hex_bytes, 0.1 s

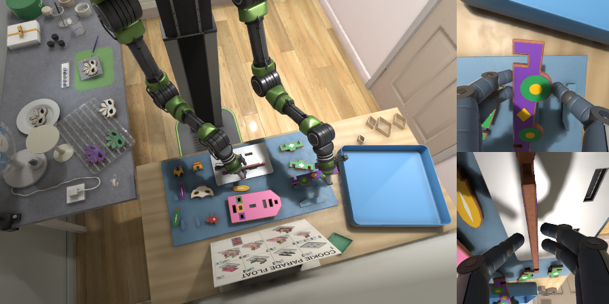R 54 1112 394, 40 91 14, -26 -4 96, 20, tips 0 -20 145, 12 18 146, -12 18 147. L 403 1078 352, 28 96 -6, 13 -10 -99, 45, tips 0 32 145, 12 -31 147, -12 -31 147. Base. Camera 1172, -1 92 39, 100 1 0

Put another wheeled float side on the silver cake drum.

800800800800800800D6280080080080080080080080080085E7F57C97F78AB89AC26800800800800800800800800800800800800
